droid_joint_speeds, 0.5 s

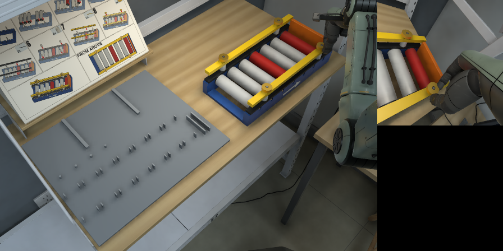R joints 16 11 107 -2 -81 2, 621 -147 113, 0 -1 -100, 95 -32 1, 6, tips 23 39 148, 21 73 149, 8 54 76, -14 52 67. Torso joints 790. Base. Camera -195 378 855, 60 -7 -80, -12 -99 -1

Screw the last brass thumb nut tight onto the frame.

[0.01, 0.00, 0.01, 0.01, 0.00, -0.01, 0.87, 0.000, -0.018, 0.002, -0.003, 0.016, 0.002, 0.000, 0.000, 0.004, 0.000, -0.002, 0.004, 0.000, 0.000, 0.000, 0.002]
